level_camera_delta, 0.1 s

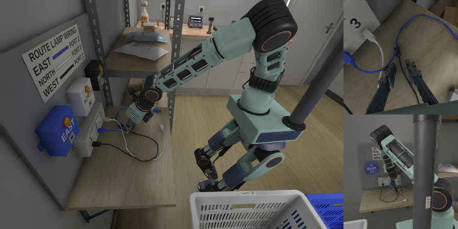R -149 536 561, -39 89 24, 52 0 85, 30. Base. Camera 1426, 5 62 78, 100 -7 0

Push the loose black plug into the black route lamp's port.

R489501507500499500500
